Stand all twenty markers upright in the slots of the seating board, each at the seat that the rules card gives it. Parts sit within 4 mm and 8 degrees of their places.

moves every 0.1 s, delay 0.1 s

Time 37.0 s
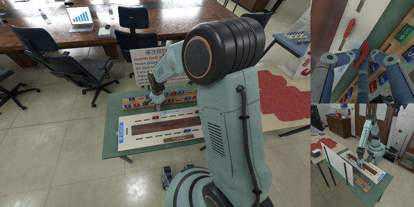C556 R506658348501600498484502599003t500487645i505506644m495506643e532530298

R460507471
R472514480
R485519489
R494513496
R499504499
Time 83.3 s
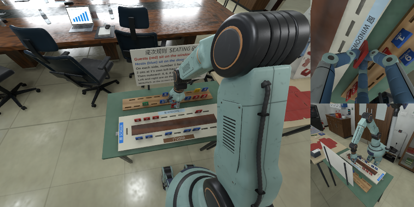C556 R539658351500600498484502599003t500487646i505505645m494505644e547527299

R550504492t500519489i480486484
R546508492
R533514494i481486484
R517518497
R506513499
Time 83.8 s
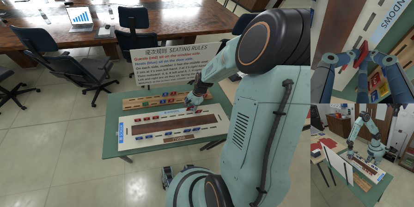C556 R562660348499600498484502599003t500487646i505505645m494505644e559527299

hold
hold
hold
hold
R500505498500500499500
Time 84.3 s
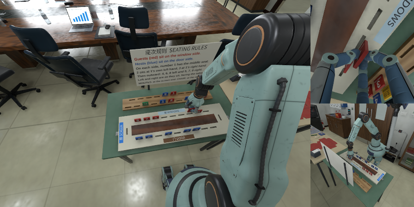C556 R565665347500600498484502599003t500487646i505505645m494505644e559529301

R501510497499500499500
R500513498
R500514499
R500515499
R500513500
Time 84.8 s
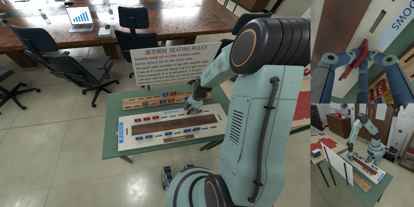C556 R565670346501600497484503599003t500487646i505505645m494505644e559532304

R500508500
hold
hold
R500501501t500510495i490492493m510493493
Rt500499500i499500500m501500500
Rt500498500i502501500m498501500
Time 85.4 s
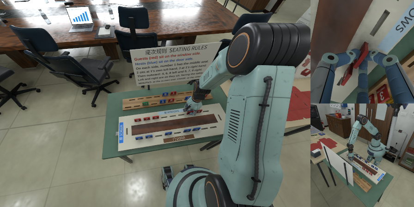C556 R565673346501600497484503599003t500487646i505505645m494505644e560534306

Rt500496500i503502500m497502500
Rt500492499i509505500m492504500
Rt500491500i510504501m491504501
Rt500496500i509503501m492503502
R500493501m494502501
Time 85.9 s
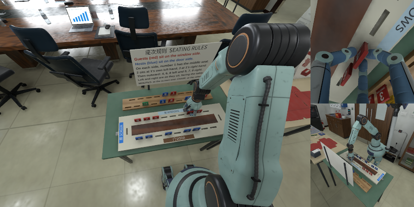C556 R565674346501600497484503599016t500480646i511509645m489508645e560534306

R500481501t500502500i503501501m497501501
R500475506
R501477517
R501486531m499500500
R502496542
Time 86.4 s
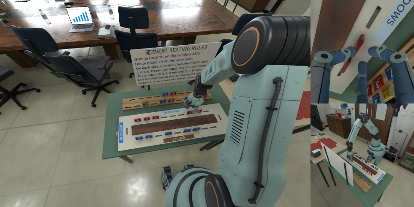C556 R565665350501600497484503599027t500478646i518511647m482511646e559530303

R502501548501500500500
R502503548
R501503541501500501500
R501502530
R501501519
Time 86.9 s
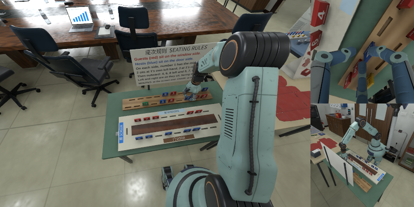C556 R566664371501600497484503599027t500478646i519511647m481511646e560541312

hold
R500500502
hold
hold
R500506500
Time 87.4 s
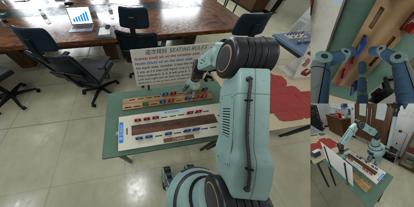C556 R566665378500600498484502599027t500478646i519511647m481511646e560545314

R500512500500501500500t500504500i496497500m504498500
R500514500
R500514500t500504500i495497500m504498500
R500513500t500504500i495497500m504498500
R500510500t500504500i495497500m504498500
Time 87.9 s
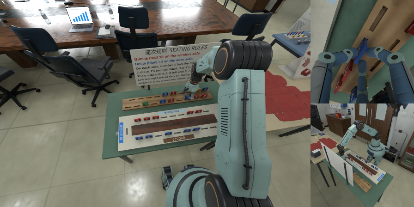C556 R566671378500600498485502599018t500483646i514508647m485509646e560548316

R500505500t500504500i495497500m504497500
Rt500500501m504497500
Rt500499500i500500499m504497500
R500501500t500509495i489493493m510494494
Rt500518490i479487485m519489486
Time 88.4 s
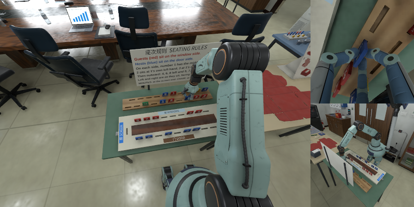C556 R566673378500600498485502599010t500484647i510506647m490506647e560549317

Rt500524486i474484479m524485480
R500497500t500524486
R500486500i477484480
R500475499m522485481
R502468492
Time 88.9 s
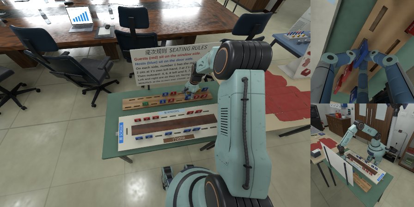C556 R566671378500600498485502599003t500487646i505505644m494505644e560548316

R505469482
R510479469
R514489457i478483480
R516496451
R516499450
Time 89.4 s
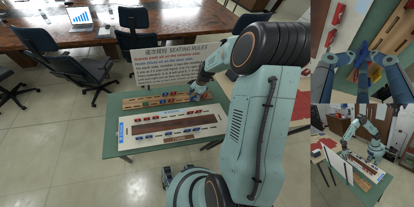C556 R571658363500600499485501599003t500487646i505505644m494505644e562533305

R516500449i476484479
R516500450
R516500450
R516501450499499499500
R515505452
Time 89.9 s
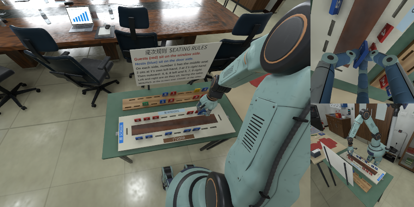C556 R580658335500600499485501599003t500487646i505505644m494505644e565522292

R514509457
R510515470
R505518485
R502513495
hold
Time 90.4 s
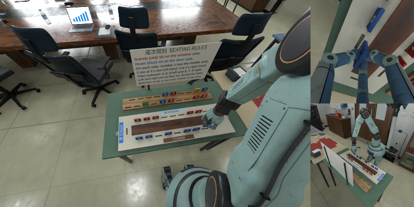C556 R585664319500600498484502599003t500487646i505505644m494505644e569521289

hold
hold
R500505497501500500500
R500510495501499501500
R500512496
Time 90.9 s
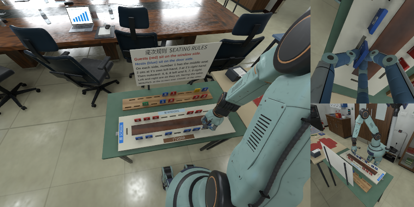C556 R585665319501600499484501599003t500487646i505505644m494505644e570522291

R500511499
R500510500
R500509500
R500508500
R500508500
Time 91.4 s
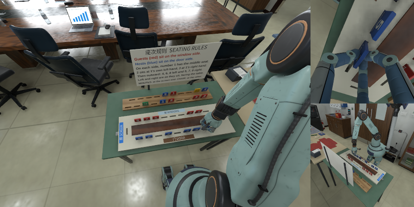C556 R585672318500600499483501599003t500487646i505505644m494505644e572525295

hold
R500502500m522485481
hold
Rt500522487
Rt500517491i482487486m517488487
Rt500506497i493495496m506496496
R499501501t500499500i501500500m499500500
Rt500497500i503501500m498501500
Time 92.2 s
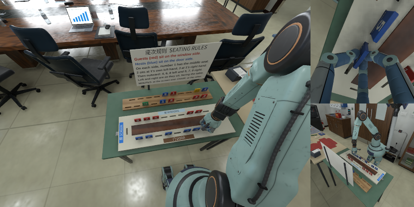C556 R585673318500600499484501599004t500487646i505506645m493506644e573527296

Rt500495500i504502500m496502500
Rt500492500i510504501m492504501
Rt500492501i511504502m491504502
Rt500497501m492503502
R500491500
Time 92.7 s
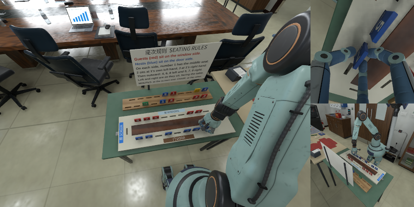C556 R585673318500600499483501599024t500477646i516510646m485510646e573527297

R500478501
R500474511i501500500
R499478527i501500500
R498488541
R498496551500501500500
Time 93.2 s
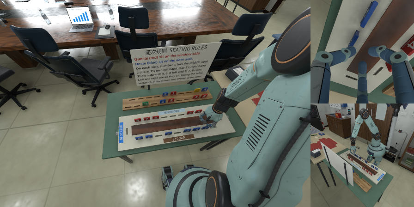C556 R585663326500600499484501599027t500478647i518511646m482511646e570522291

R498501556
R498502556
R498502556
R498502555
R497502555
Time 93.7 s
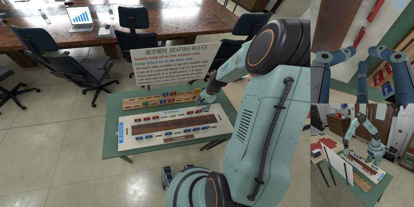C556 R584664356500600498484502599027t500478647i519511646m482511646e569532303

R497502554
R498502546
R499502536
R500501522
R500500509
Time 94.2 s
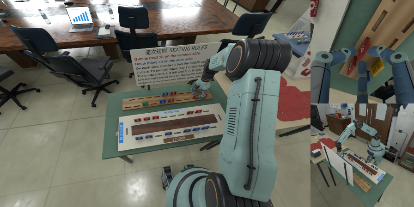C556 R583665380500600498484502599027t500478647i519511646m482511646e568546314

hold
hold
R500501500
R500506500
R500511500t500506500i496498500m504497500
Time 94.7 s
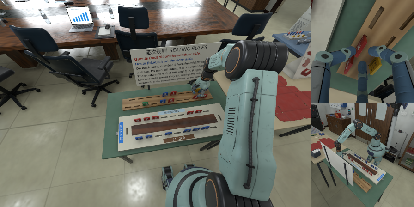C556 R583665381500600499484501599027t500478647i519511646m482511646e568547315

R500514500
R500515500t500506500i496498500m504497500
R500513500t500506500i496497500m504497500
R500510500t500506500i496497500m504498500
R500506500t500503500i496497500m504498500
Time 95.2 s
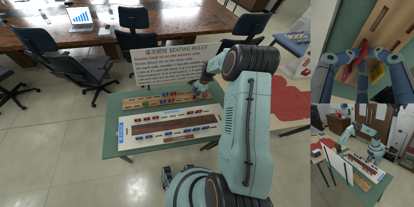C556 R583672381500600499484501599016t500485647i514509647m486508647e569551317

Rt500500499i495497500m499500500
Rt500507497i495496497m505496497
Rt500516492i485491490m515490490
Rt500523487i478486483m524485483
Rt500522487i480485484
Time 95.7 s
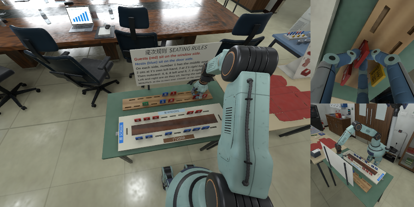C556 R583673381500600499484501599005t500488647i506507645m493507645e569552318

R500497500i485486487m516486487
R500486501t500521488i486486488m515486488
R498474500m514486488
R492468495
R484468489i487486489m513485489
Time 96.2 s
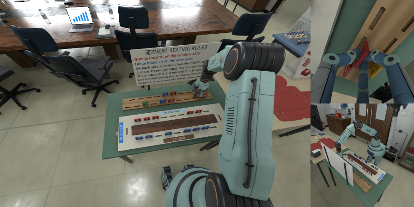C556 R582667381500600499484501599003t500488647i506506644m494506644e568549316

R472479481
R461490474t500520488i488485489
R456497471m512485489
R455499471i489485489
R455500471t500520489i484488487m517488487
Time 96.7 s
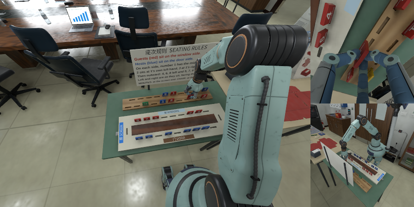C556 R564658368500600500484501599003t500488647i506506644m494506644e560535307

R455500471
R455500470
R455500471
R456500471
R456501471
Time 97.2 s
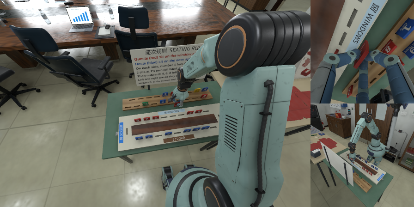C556 R539658353501600500484501599003t500488647i506507644m494507644e548528299

R457504472
R460508474
R472514482
R485518491
R495513497
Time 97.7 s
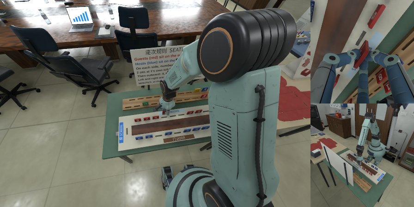C556 R521661341501600500484501599003t500488647i506507644m494507644e538526296

hold
hold
hold
R500504498498500500500
R501509496497500499500
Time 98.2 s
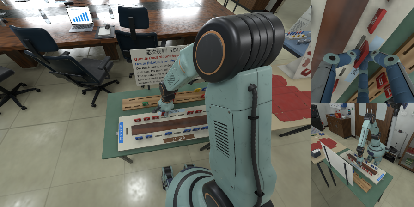C556 R519665340500600499484501599003t500488647i506507644m494507644e537528297

R501513497
R500514499
R500514500
R500514501
R500508500t500519489i485487488m516487488
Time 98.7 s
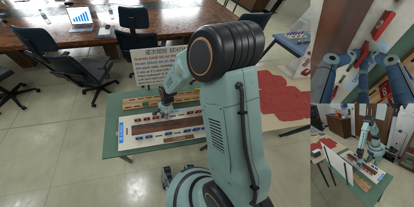C556 R520672338501600496484504599003t500488647i506507644m494507644e535532301

R500503500
hold
hold
Rt500510495i492493494m508493494
R500500501t500501500i499500500m501500500
Rt500498500i502501500m498501500
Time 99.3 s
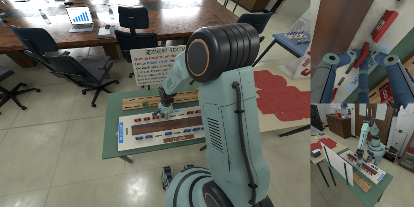C556 R520673338501600496484504599004t500488647i506507644m494507644e535534303

Rt500496500i503502500m497502500
Rt500491499i508503500m492503500
Rt500491499i509503501m491503501
Rt500495500i508502502m492502502
R500493500t500499500i506501502m494501502
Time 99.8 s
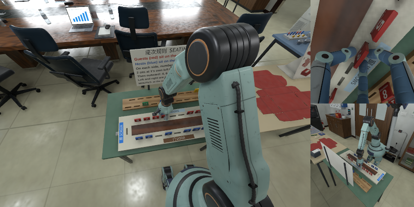C556 R520673339501600496484504599022t500478646i514510645m486510645e535534303

R500482500
R499476506
R499478518
R498486531500500500500
R497495542501500500500
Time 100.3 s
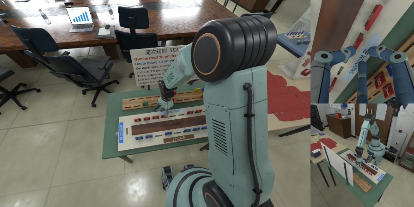C556 R519664344501600497484503599027t500478647i518511646m482511646e537530299

R497501547
R497503548502500501500
R498503541
R499502531
R499501519
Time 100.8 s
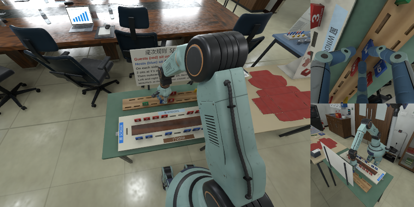C556 R518664367500600498484502599027t500478647i518511646m482511646e536539308

R499501508
hold
R500500500
hold
R500503500
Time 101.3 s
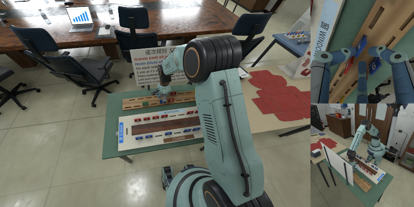C556 R518665371500600499484501599027t500478647i518511646m482511646e536542310

R500508500
R500513500500501500500t500505500i496498500m504498500
R500515500
R500514500t500505500i496497500m504497500
R500512500t500505500i496497500m504497500
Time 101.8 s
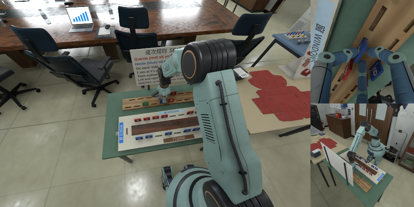C556 R518670371500600499485501599020t500482647i515509647m484509647e536545312

R500508500t500505500i496497500m504497500
Rt500505500i496498500m505498500
R500501500t500500499i499500500m505497500
Rt500509496i489493494m510493494
Rt500517490i479487485m519487485
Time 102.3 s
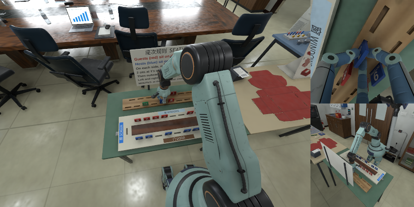C556 R518673371500600499485501599011t500486647i512507647m490507647e535547314

Rt500523486i475484480m524485480
Rt500523486i481485484m519485483
R500492501t500524485i481484483m520484482
R500480501
R502470496m520483483
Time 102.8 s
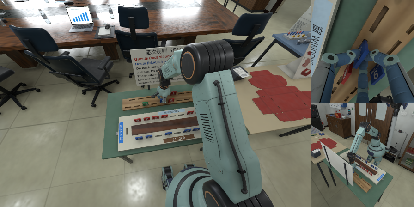C556 R518671371500600499485501599003t500488646i505506644m494506644e535547313

R505467487
R509473475i482483484m519483483
R513485463
R517494454
R519498451i482482484m518482483
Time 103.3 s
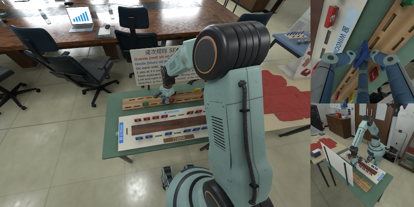C556 R522658358500600500485500599003t500487646i506505644m494505644e539533303

R519500450
R518501451
R518500450t500524486i478485481m523485481
R518500451
R518502452
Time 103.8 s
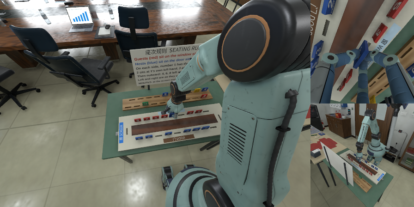C556 R532658331500600500485500599003t500488646i505506644m494506644e544521290

R517506454
R513511463t500523486m522485481
R508517476t500522486
R504516489i479485482
R501508497t500522487
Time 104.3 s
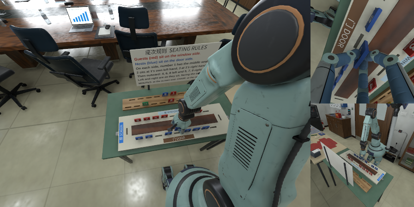C556 R539663312500600499485501599003t500488646i505506644m494506644e546517285

hold
hold
hold
R501505498500499500500m521485482
R501510496
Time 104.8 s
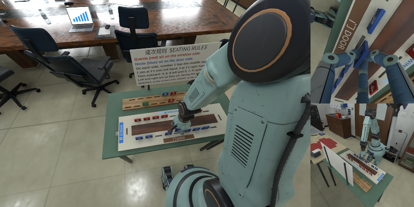C556 R539665312500600499485501599003t500488646i505506644m494506644e546518287

R501512496500499500500
R500512499
R500510500
R500509500
R500509500
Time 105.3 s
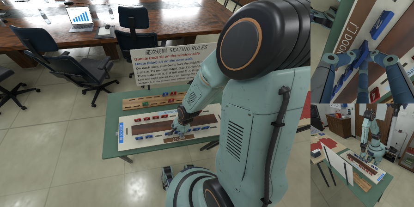C556 R540671310500600499484501599003t500488646i505506644m494506644e545522292

R500508500
R500505500
hold
hold
hold
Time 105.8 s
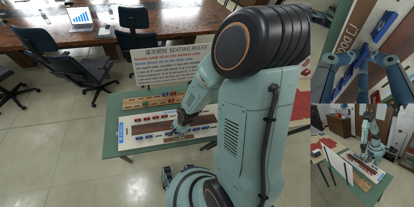C556 R540673310500600499484501599003t500488646i505506644m494506644e544525295

R500501501t500517490i484488487m517488487
Rt500506497i494496496m506496496
Rt500499500i501501500m499501500
Rt500497500i502501500m497501500
Rt500495500i504502500m496502500
Rt500491500i509503501m491503501
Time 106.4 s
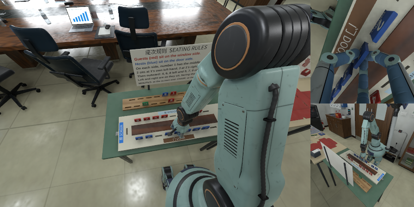C556 R539673310500600499484501599007t500485646i507507644m492507645e544525295

Ri510503502m491503502
R500494500t500497501i508502502m493502502
R500482501i505501501m496501501
R499475506t500501500i503501501
R497477518
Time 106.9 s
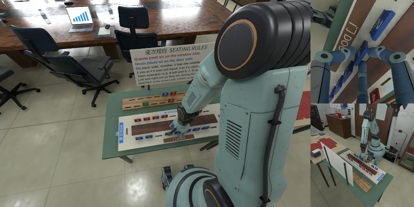C556 R540670311500600499484501599025t500478647i517510646m483510646e545522292

R493484532m499501500
R491493543
R490499548m499500500
R489501550
R489501550
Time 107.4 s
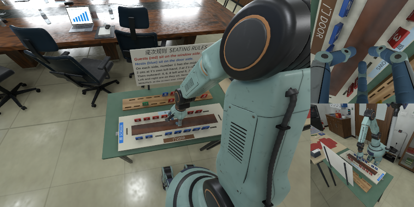C556 R536663329500600499484501599027t500478646i519511647m481511646e545522292

R489502551
R490502550501501500500
R490501550
R489501551
R489502550
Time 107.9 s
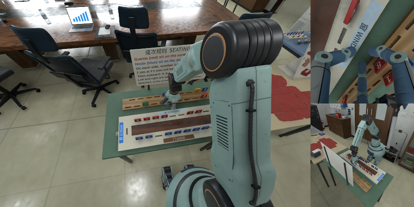C556 R531664353500600498484502599027t500478646i519511647m481511646e542533304

R489502549
R490501548
R491501543
R493501533
R496501521
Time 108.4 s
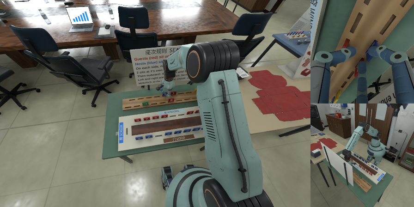C556 R524664382500600498484502599027t500478646i519511647m481511646e540549315

R498500510
hold
hold
hold
R500506500
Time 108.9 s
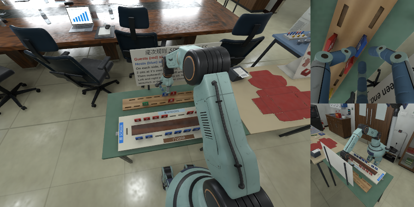C556 R523665388500600499484501599027t500478646i519511647m481511646e539553318

R500511500t500505500i496497500m504498500
R500514500500501500500
R500515500t500505500i496497500m504498500
R500514500t500505500i495498500m504498500
R500510500t500504500i495498500m504498500
